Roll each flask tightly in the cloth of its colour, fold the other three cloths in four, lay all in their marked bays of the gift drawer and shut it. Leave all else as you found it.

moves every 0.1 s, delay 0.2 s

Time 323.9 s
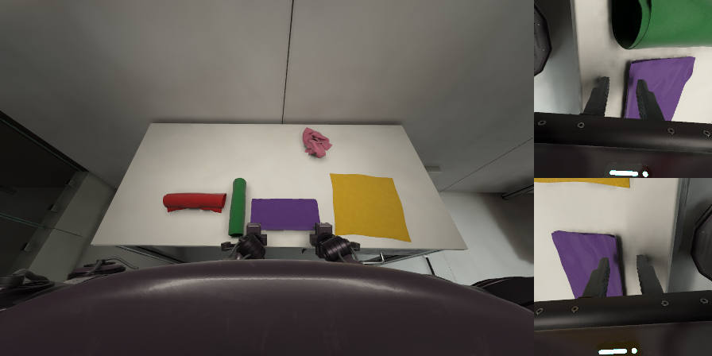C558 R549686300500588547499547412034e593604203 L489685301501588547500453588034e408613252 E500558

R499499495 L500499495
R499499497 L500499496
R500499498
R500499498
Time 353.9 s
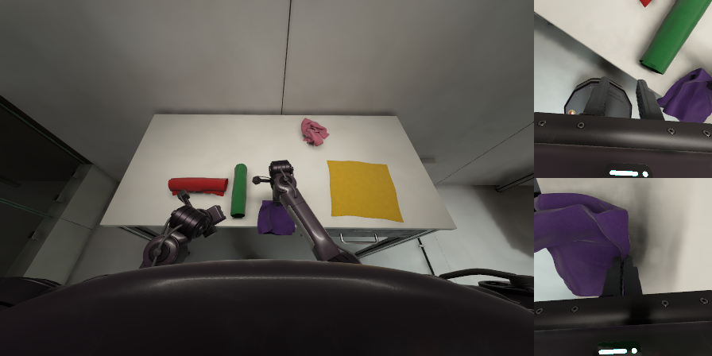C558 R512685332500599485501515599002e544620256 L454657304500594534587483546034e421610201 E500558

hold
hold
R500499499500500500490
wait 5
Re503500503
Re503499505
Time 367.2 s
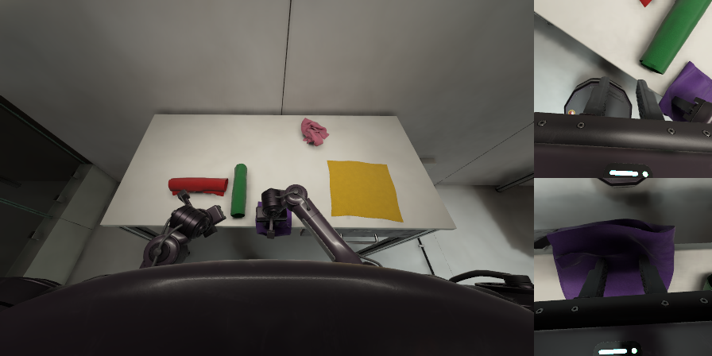C558 R504689312499600501400499496040e559622251 L454657304500594534587483546034e421610202 E500558

hold
hold
hold
R502501498500500500536 L501500499500501501540
R502498498500499500500 L502500500500503501540
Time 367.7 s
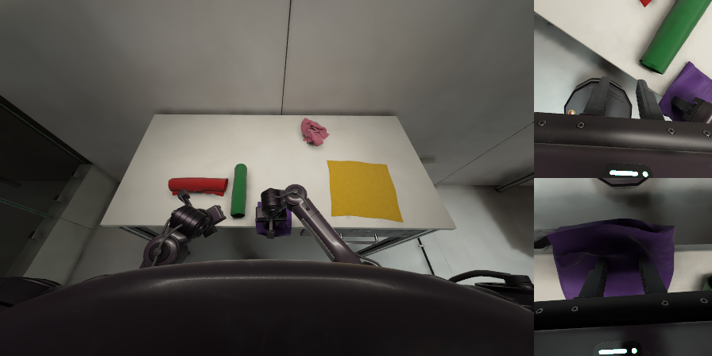C558 R504689312500600500400500495040e558622251 L454657304500594534587483546034e421610202 E500558

R501493498499498500500 L504500501501506502540
R501488499500497500500 L505501501501509504539
R502484500500497500500 L506502502501512505500
R502482500500496500500e479501485 L508502504502514505500
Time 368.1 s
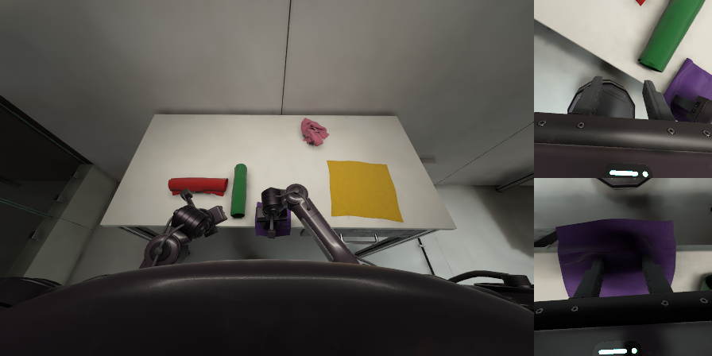C558 R504686311500600500400500493063e555623249 L455658305500594535591486538066e416610204 E500558

R503484500501495499500e483500486 L508501504502515506500
R504487500501495499500e488500491 L508501504501516506500
R505488501503492499500e497500494 L510501505501516506500
R507489503505489498500e507501497 L511500505501516506500
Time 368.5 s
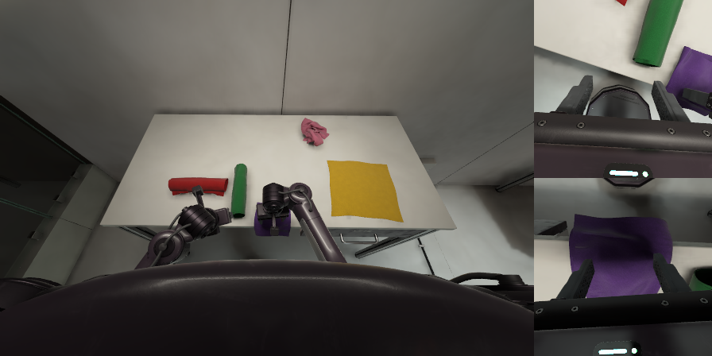C558 R506679312500600500401500486076e548623243 L459658307500593537599494516076e411610211 E500558

R507491503505488498500e511501499 L509500505501516507500
R506491503505488498500e511501500 L510501505501515507500
R506491503506489498500 L509501506501515507500
R507492503506489498500 L509501506501516506500
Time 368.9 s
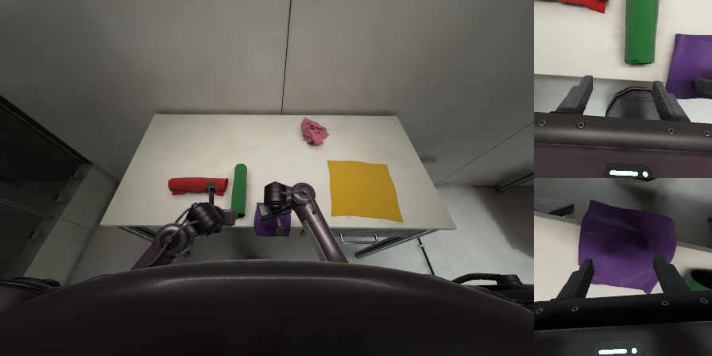C558 R508674313502600508405505468076e552623242 L463659310499592539600504492076e406611219 E500558

R507493504505488498500 L510500506501516506500
R506494504505488498500 L510500506501515507500
R507494504505488498500 L509500507501515507500
R508495504505488498500e525498506 L509500507500516507500
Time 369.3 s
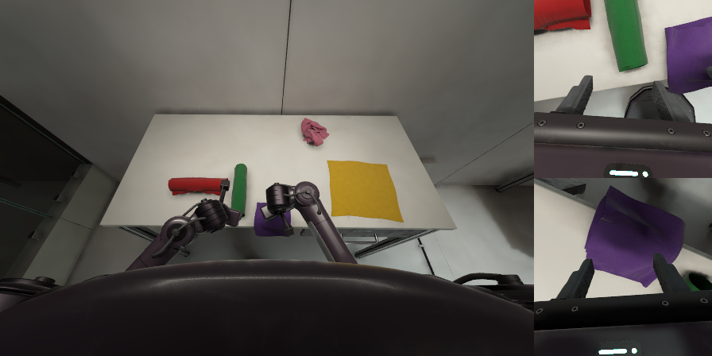C558 R510671315503598517413511453076e558623243 L466659313499592540594515468076e405612227 E500558

R508496504506489498500e530496507 L509500507500516507500
R508496504506489498500e529495511 L510500507501515506500
R507496505506488498500e528492515 L510500507501515506500
R507497505505489498500e529490518 L508500508501515506500
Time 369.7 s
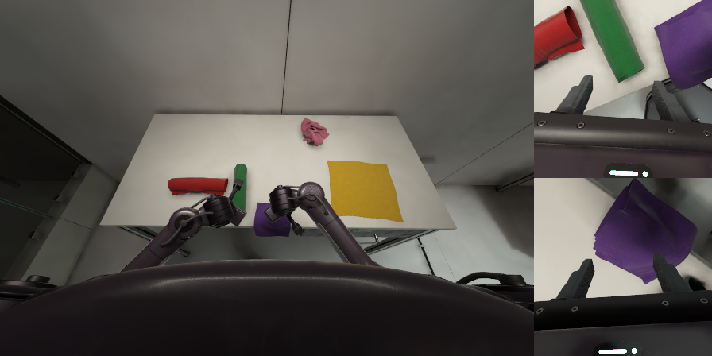C558 R514669318503596526423519439076e570622246 L470659317500591541581524447076e406613233 E500558

R506498504504491499500 L507499507501512505500
R505499503503493499500 L506499505500509504500
R504499501502495499500 L505499502500507503500
R502499500501497500500 L503500500501504502500
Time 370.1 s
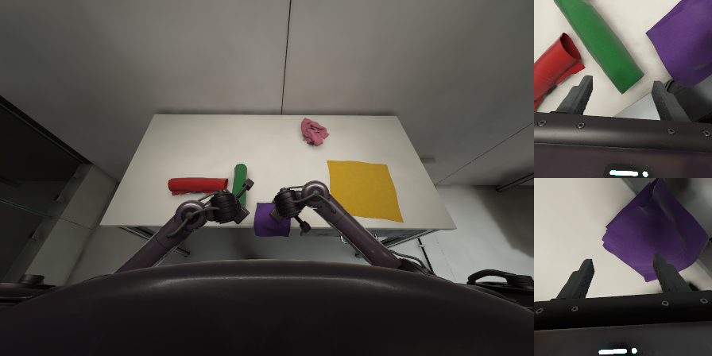C558 R516669320501594533433525430076e581617253 L473659320500591542567531433076e408615238 E500558

L500500500501502501500
hold
hold
hold
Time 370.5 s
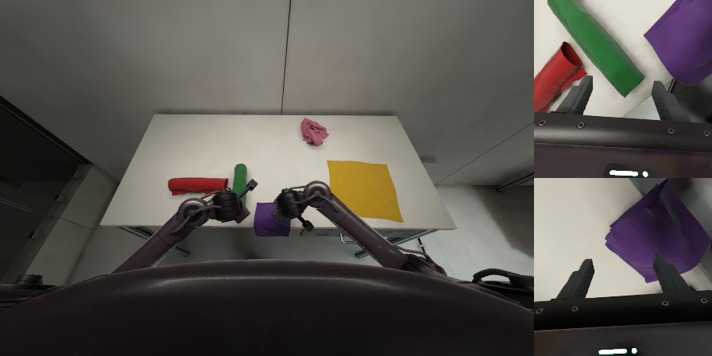C558 R517669320501594534435526428076e583616254 L474660321500590543564533430076e408614240 E500558

B499500500
B491498500
B476495500
R501498496501499500500 B461492499
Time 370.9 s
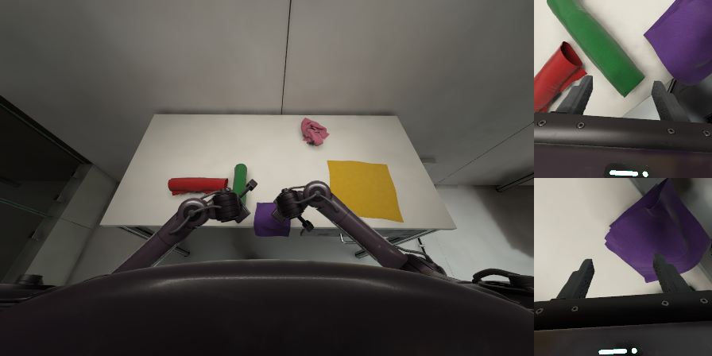C558 R517669319501594533435526428076e583616253 L474660320500591542564532430076e408614238 E500558

B453491499
B451490499
L501499499500500500500 B457491499
B469494500
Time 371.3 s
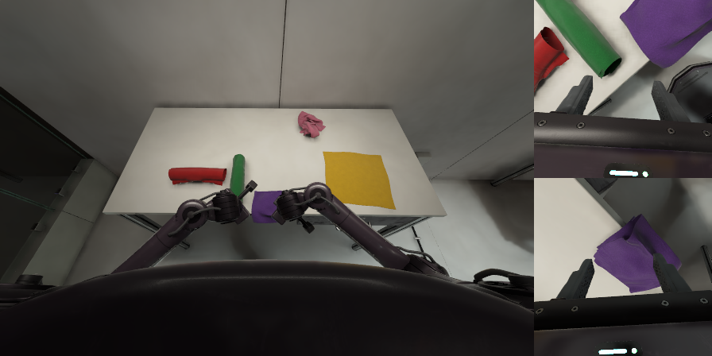C558 R517668319500594534436527428076e584616255 L474659320500590543564533430076e407614240 E500558

B485497500
hold
hold
hold
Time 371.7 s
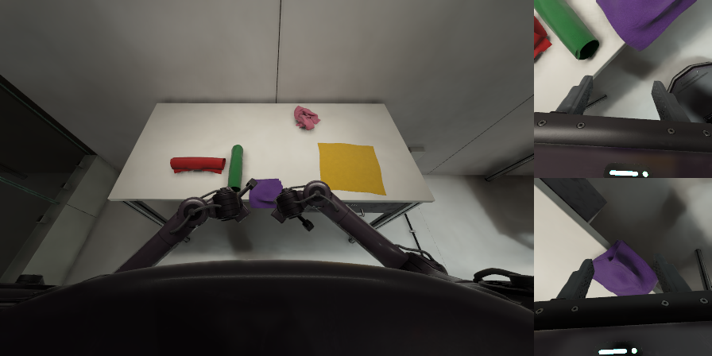C558 R516669322500594534436526428076e583616257 L474659322500590543564533430076e408615241 E500558

hold
hold
hold
L501500499
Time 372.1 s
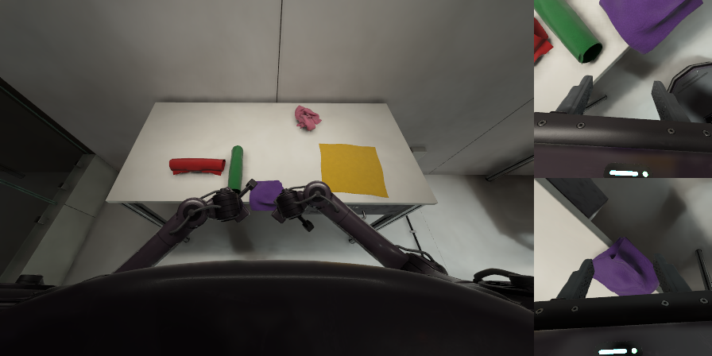C558 R517668320500594534436526428076e584616254 L474659320500591542564532430076e408614239 E500558

hold
hold
R500500500501499499508 L501501499501501501508
R500501498503498499500 L502502498503502501500
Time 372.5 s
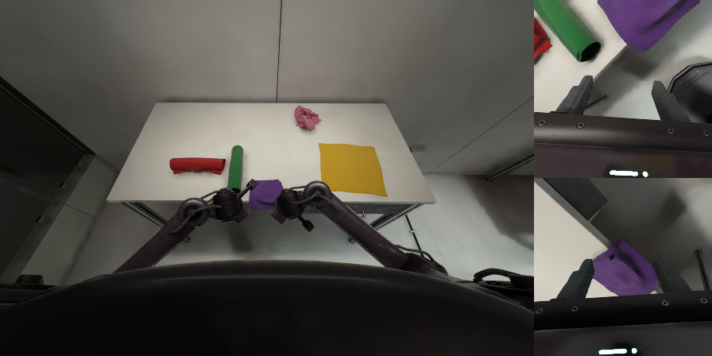C558 R517669320501594534436526428076e584616254 L474660321500591542564532430076e408615239 E500558

R499503498505496498500 L503504499505504502500
R499505500507494497500 L505507500506506504500
R500506501508493496500 L505510500507507504500
R500507501509492496500e518473529 L505511500507507504500
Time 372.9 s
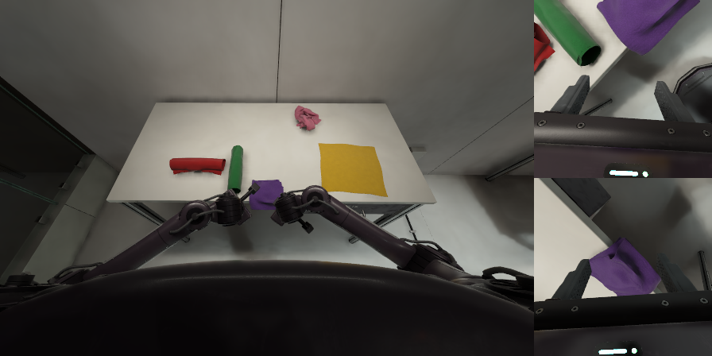C558 R516670321502591541441534427084e592609263 L476662321499588548558540429084e398607251 E500558

R499507500509492496500e513473529 L504512499507507505500e493474541
R500507498509492496500e506473531 L505512497508507505500e501476540
R500507498510492496500e499474533 L505512497509508505500e509479540
R499509499511491495500e490475536 L505514498510509506500e518483541
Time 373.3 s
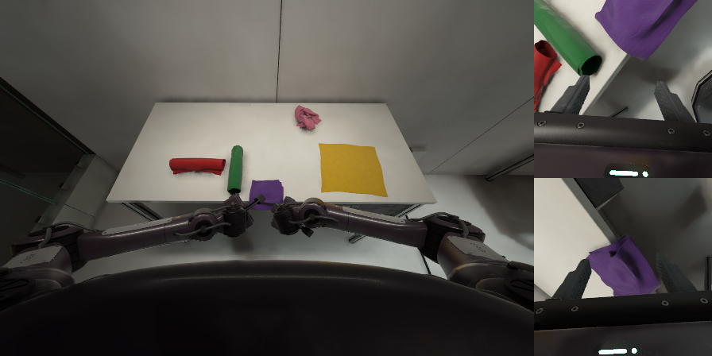C558 R516674321502585553453548426084e597597275 L477667321499581558548552429084e394594271 E500558

R499510499512490494500e479476539 L505515498510510507500e527487541
R499510499512490494500 L506516498511510507500e536490539
R499511499512490494500 L506516498511510507500
R500509499511491495500 L504512498509508506500
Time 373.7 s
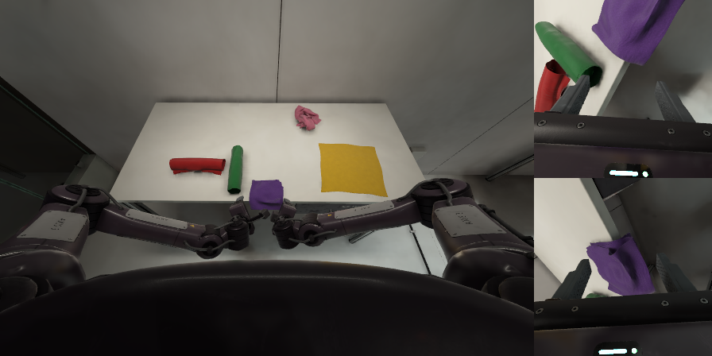C558 R515678321500574568468564430084e589586293 L480674322501571571531567433084e406587289 E500558

R501506498508493496500 L503508498507506504500
R498505497505495497500e484504503 L503506498506505503500e519507504
R497505498505495497500e496520490 L503506498505504503500e512513497
R500505498506494497500e500531482 L504508497505504504500e510517492
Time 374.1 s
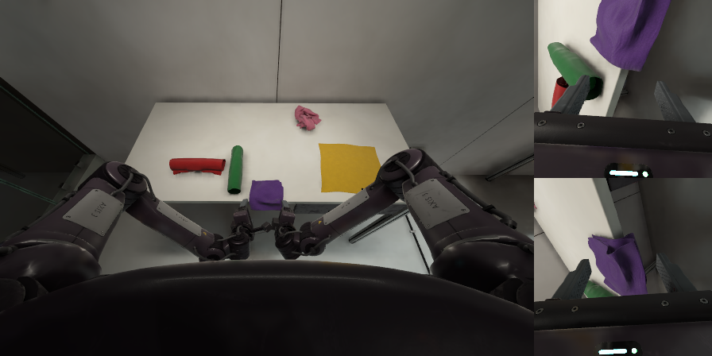C558 R515681322497564577480575437084e575582300 L482678322505562579519577439084e421587297 E500558

R501505499510493495500e497536476 L506510498508507505500e511525485
R501506499512491494500e493535476 L507511499510509506500e511527482
R499506498511492495500e492526480 L505510498509508506500e510522484
R499504499509494496500e494518485 L504508498507506504500e507516486
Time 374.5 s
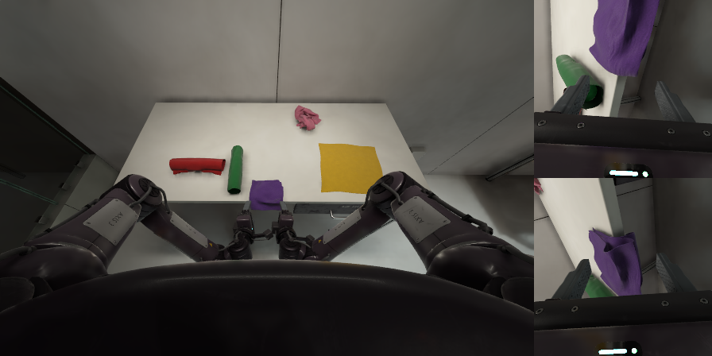C558 R514684322492555583493583445084e573596292 L484682322509553584507584446084e426597292 E500558

R499503499506496498500e498511490 L503506499505504502500e502511490
R499502499503497499500 L502503499503502501500e500507493
hold
hold
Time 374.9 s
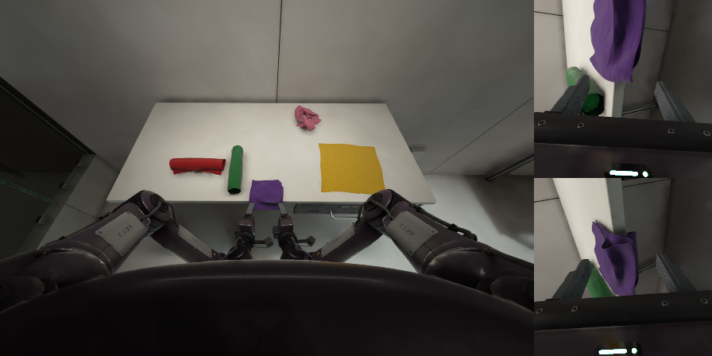C558 R514685322488547587500588453084e571601288 L485685322512547588500588453084e428602287 E500558

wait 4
L499499498
hold
hold
R500500500e504503496 L500500501
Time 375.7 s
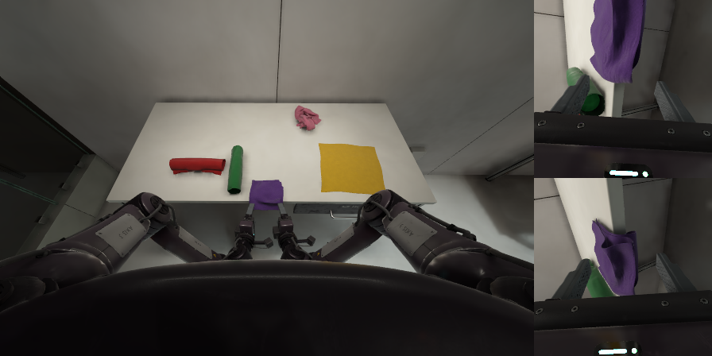C558 R514685322487547587500588453084e571601288 L485685322512547588500588453084e428602287 E500558

R500500503e507503494 L500500503e494501498
R501500506e507501496 L500499507e491500496
R500500510501500500500e507500497 L500500510e491499497
R500501513e509501496 L500502514e490500496
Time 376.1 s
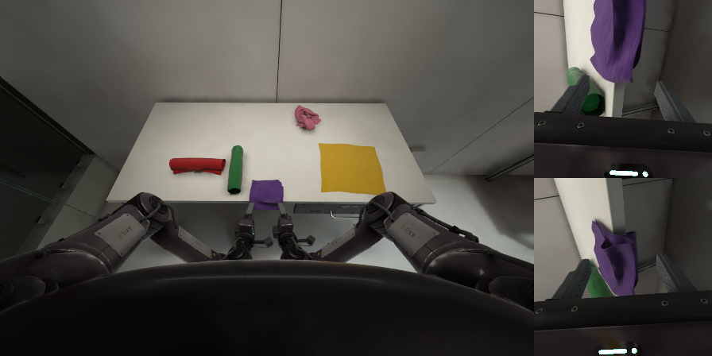C558 R514686323488547587500588453084e573602286 L485685323512547588500588453084e426602286 E500558

R500503516e510503494 L501503516e489502494
R501506516e509504492 L500506517e491503492
R501509515e506506490 L500509515e494505491
R500513511e502509487 L500512512e497508489
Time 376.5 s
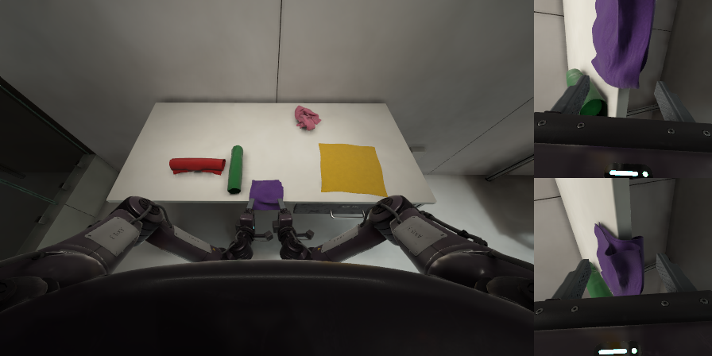C558 R514687330488546588500589453084e577603283 L485687330512546588500588453084e422603283 E500558

R500515507e498511487 L500515507e501510487
R500514503500500500500e496509490 L500514503e503508490
R500511501 L500511501500501500500
R500507500 L500508500
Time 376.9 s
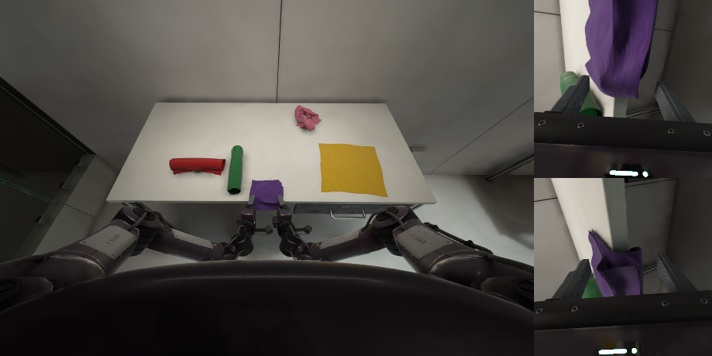C558 R514693335488546588500589453084e576608278 L485693335512546588500588453084e423608278 E500558

R500504500 L500505500
hold
hold
hold
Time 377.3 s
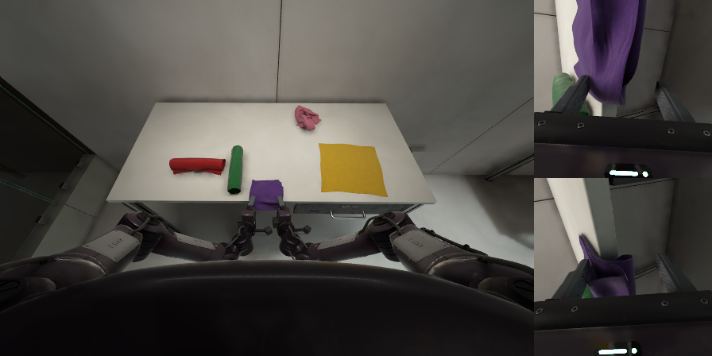C558 R514696335488546588500588453084e575609277 L485696336513546588500588453084e424608277 E500558

hold
R500500499
R500502499 L500500499
R500502499
R500502499 L500500499
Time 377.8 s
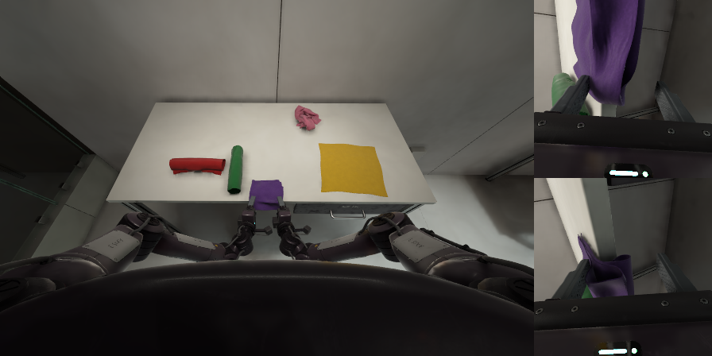C558 R514697335488546588500588453084e575609277 L485696336513547588500588453084e424608277 E500558

R500502499 L500500499
R500502499
R500503500 L500500500
R500503501 L500500501
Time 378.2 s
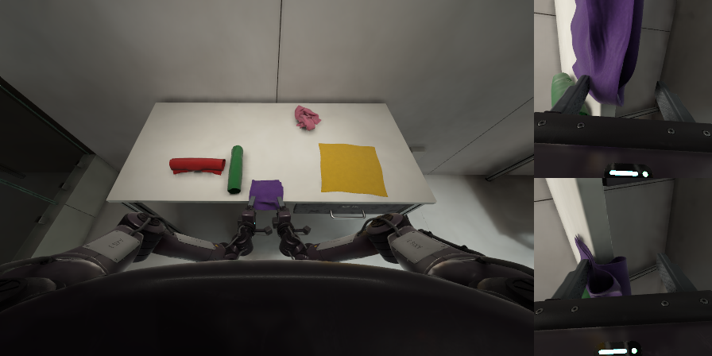C558 R514698336488546588500589454085e574610276 L485697336513547588500588453084e424609277 E500558

R500503502 L500500502
R500502503 L500500503
R501502503 L500500504
R501502503 L500500504
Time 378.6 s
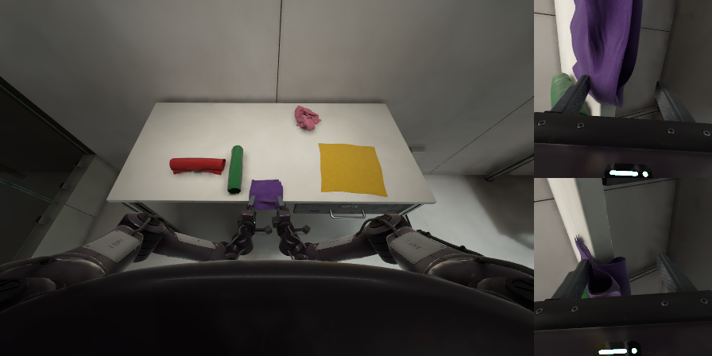C558 R514698337488545588500589455085e574610277 L485697337513547588500588453084e424609278 E500558

R501503503 L500500503
R501502503 L500500502
hold
L501500501
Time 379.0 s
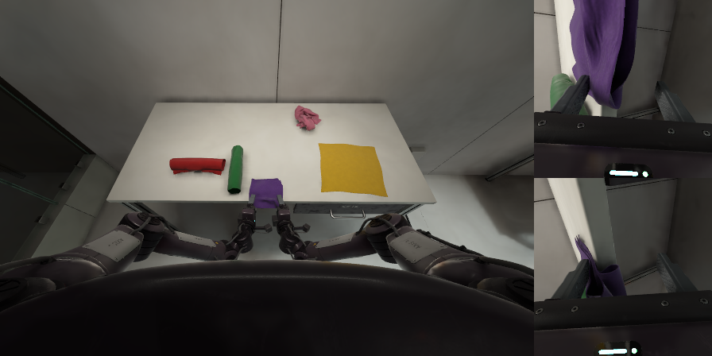C558 R514698338488545589500589455085e574610277 L485697338513547588500588453084e424609278 E500558

hold
hold
R500501499 L500498498
R500498498 L499496498
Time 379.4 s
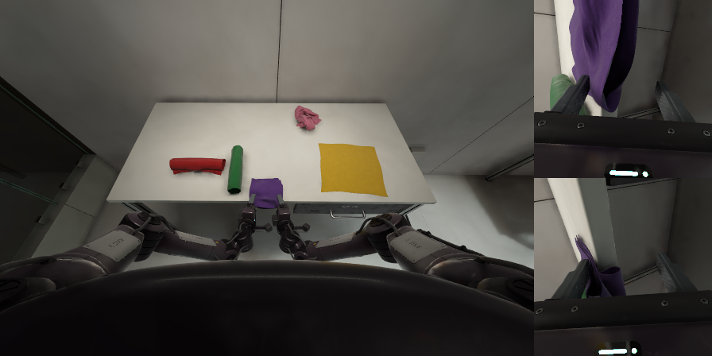C558 R514698339488545588500589455085e574610277 L485697339513547588500588453084e425609278 E500558

R501494497498500500500 L499494498
R501489494498500500500 L500491497500499501500
R500486489 L500490495
R500486483499500500500 L500490495
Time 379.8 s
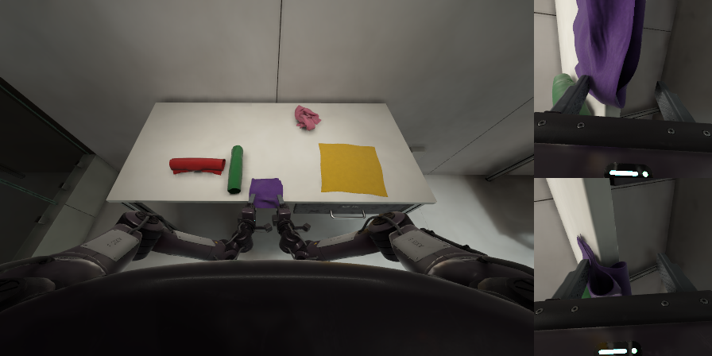C558 R514695337488547587500588453084e576608277 L485695338512547588500588453084e423608278 E500558

R500489480 L500491497
R499491479e505504491 L500492498
R500493478e504506488 L499494498
R500495478e502506488 L500495497
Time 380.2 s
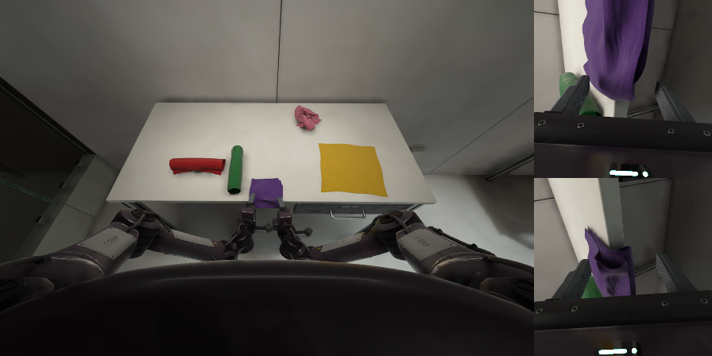C558 R514690329488548587500587452084e580608276 L485691337512547588500588453084e421606279 E500558

R499497481e501507489 L500496497
R499499485e501506490 L500497498
R500499490e501505491 L500497499
R500499494e501503493
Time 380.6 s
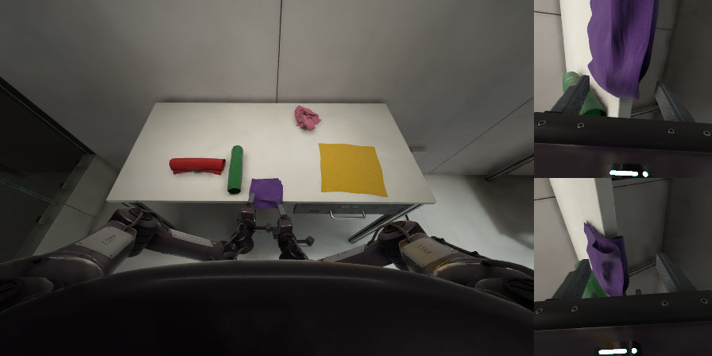C558 R513689321488548587500587452084e581610271 L485690336511547588500588453084e420606280 E500558

R500500496e500502496 L500499499
hold
hold
R500498499500500500460 L500499499500500500460
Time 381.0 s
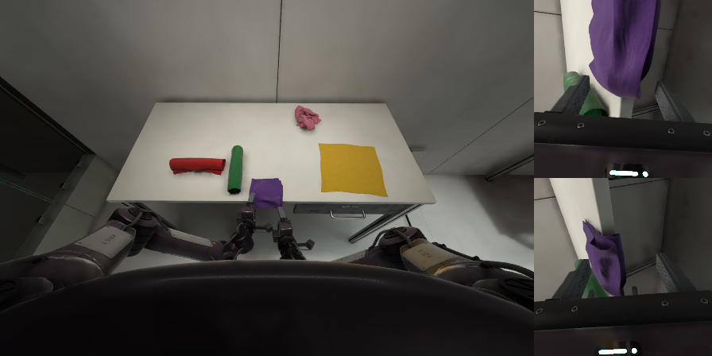C558 R513689319488548587500588452084e581611269 L485689336511547588500588453084e420606280 E500558

R500497499500500500460e503501496 L500499499500500500460
R500495499501500499460e504502494 L500499499500500499460
R500494499e504501495
R499492499501500500463 L501498498501500500460
R499492499 L501498498501500500460
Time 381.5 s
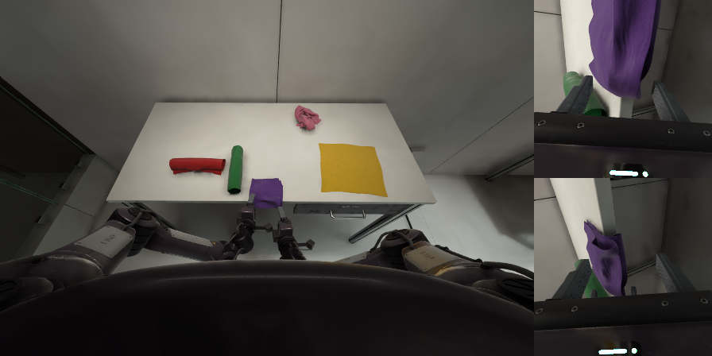C558 R513688319488548587501588452070e582612267 L485689336512547588500588453061e420605280 E500558

R500492500 L500499498500500500460
R500492501501500500500 L500499498500501500460
R500495503 L500498498500501500460
R499498505 L500498498500500500469
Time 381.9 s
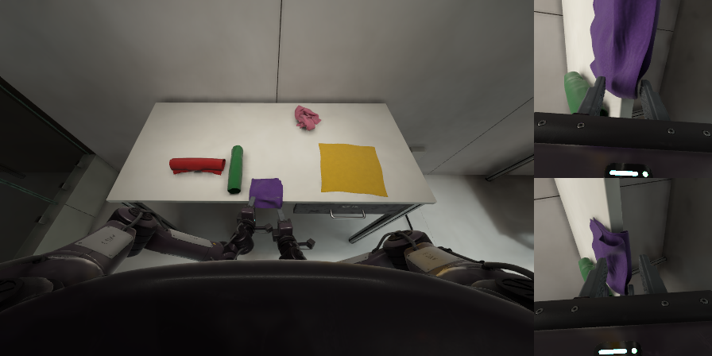C558 R513684320488547587500588453040e583611267 L485689336512546588500588453038e420606280 E500558

R499499504
R499499502
hold
hold
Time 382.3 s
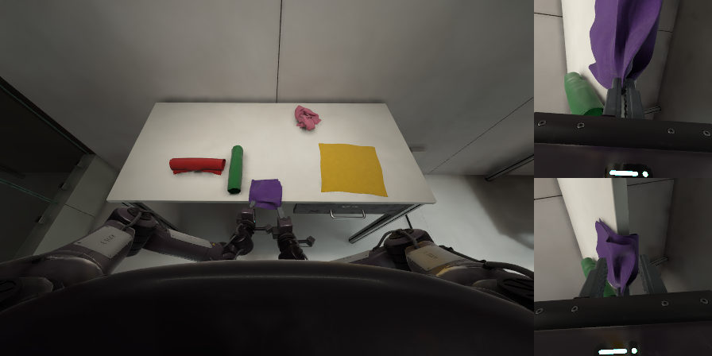C558 R513684322488546588501588453040e583611268 L485688335512546588500588453004e420605280 E500558

hold
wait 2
R500501499500500500530
R500502499
R500505498
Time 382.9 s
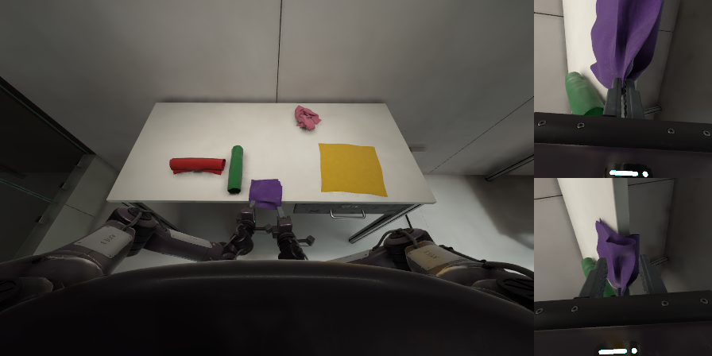C558 R513683322488546588501588453040e583611268 L485688335512546588500589453004e420606280 E500558

R500507498
R499510497
R499512498500499501500
R499513499
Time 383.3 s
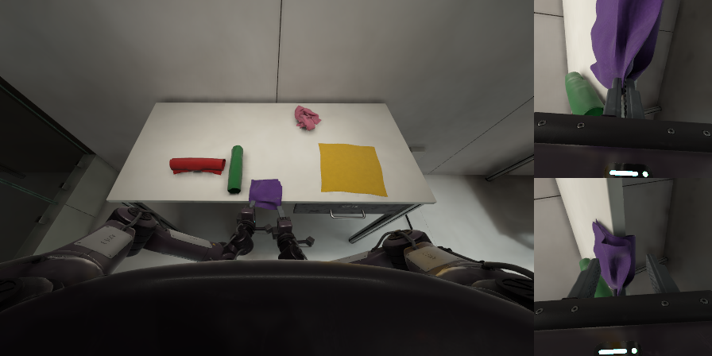C558 R513686322488546588500588453070e582612267 L485688335512546588500589453004e420606280 E500558

R500512501
R500508506
R500504511
R499503513
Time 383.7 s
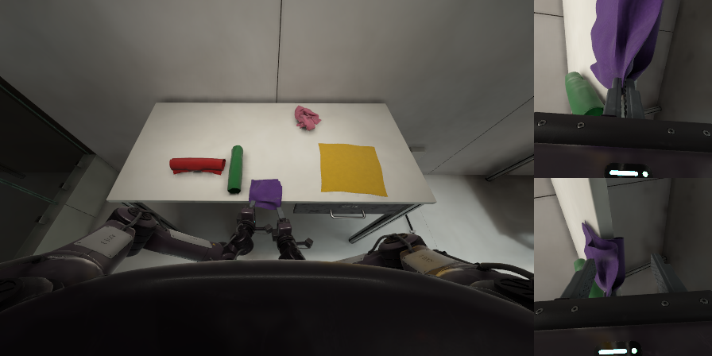C558 R513692322487546588500588453070e580613266 L485688335512546588500589453004e420606280 E500558

R500502513e498497508
R500501513
R500501513
R500500513
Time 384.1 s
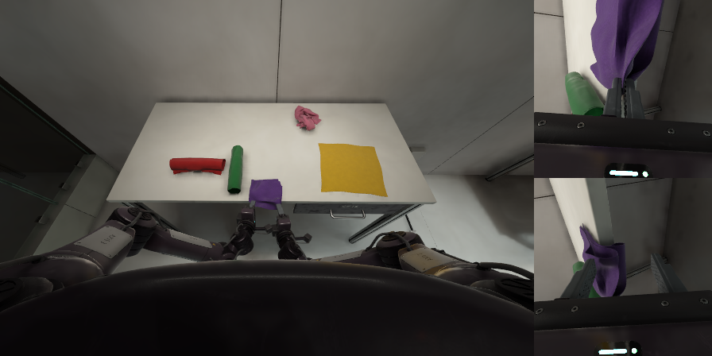C558 R513693328487546588500589453070e579613269 L485688335512546588500589453004e420606280 E500558

R500500513
R500500511
R500500508
R500500505
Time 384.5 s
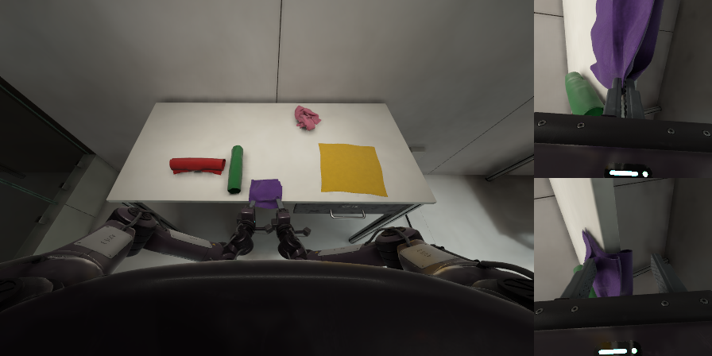C558 R513694334487546588500588453070e579612270 L485688335512546588500589453004e420606280 E500558

R500499503
hold
hold
hold
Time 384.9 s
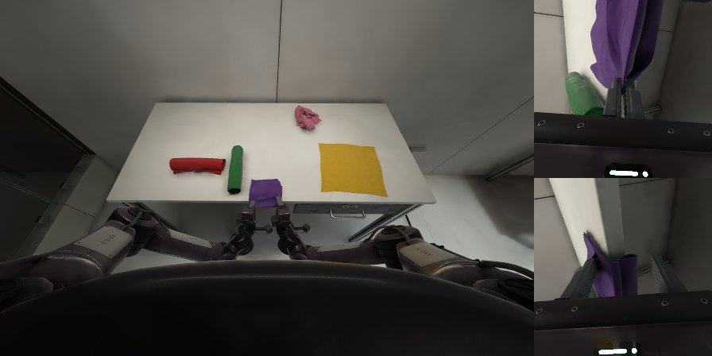C558 R513694336487546588500588453070e579612271 L485688335512546588500589453004e420606280 E500558

R500499499500500500475
R500497498
R500496497
R500495497
R500495497500501500500
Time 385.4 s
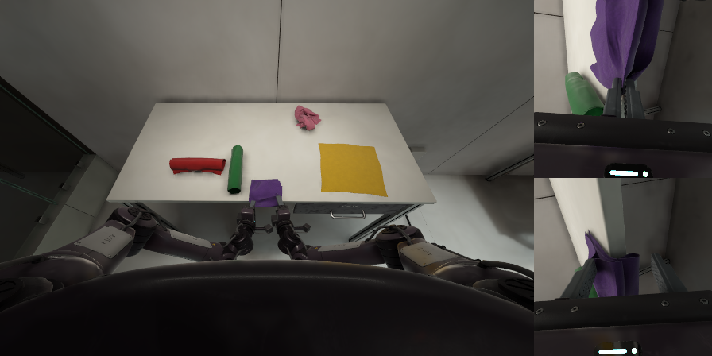C558 R513693336487546588500588453070e579611271 L485688335512546588500589453004e420606280 E500558

R500496498
hold
hold
hold
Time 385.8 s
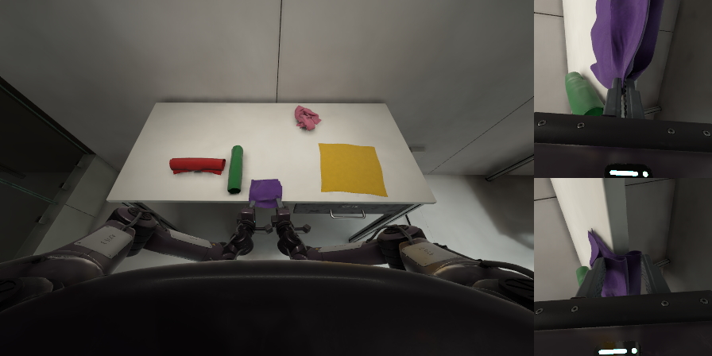C558 R513691335488547588500588453045e580611271 L485688335512546588500589453004e420606280 E500558

hold
R499499498500500500475
R499497498
R500496497
R500496497
R500496497
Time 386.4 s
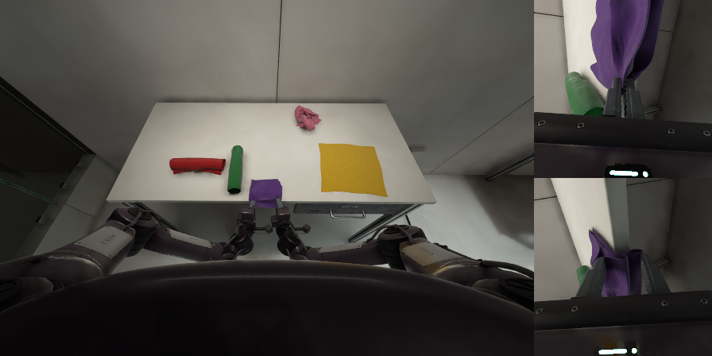C558 R512690335488547588500588453045e580611271 L485688335512546588500589453004e420606280 E500558

R500496498500500499500
hold
hold
hold
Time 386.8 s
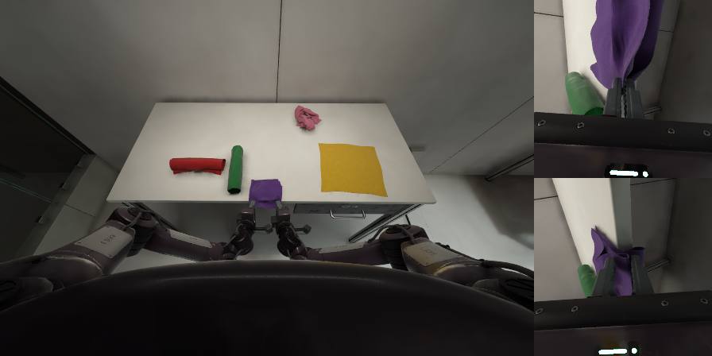C558 R512689334488547588501588453020e581611271 L485688335512546588500589453004e420606280 E500558

R500500499500500501490
R500499499500500501490
R501499498500500500490
R501498498500500500492
R500499498500500500495
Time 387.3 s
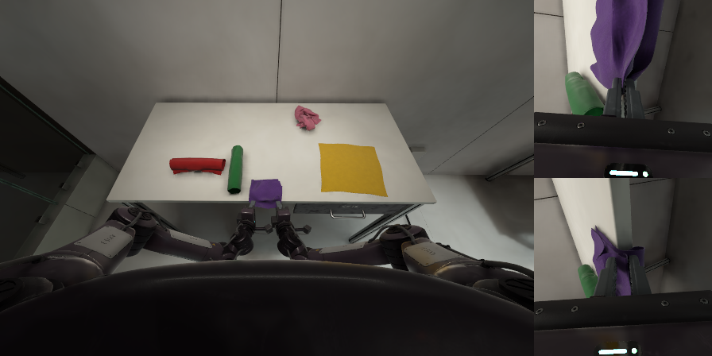C558 R512689334488547588500588453010e581611271 L485688335512546588500589453004e420606280 E500558

R500499499500500500495
R500499499500500500495
hold
hold
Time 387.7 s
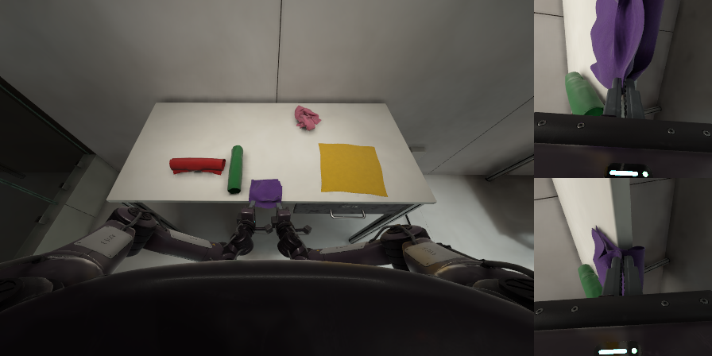C558 R513689333488547587500588453003e582611271 L485688335512546588500589453004e420606280 E500558

hold
R500500498500500500540
R500501497500500500540
R499502495501499500540
R499502493501499500540
R500504493500500500540
R500506495500500500540
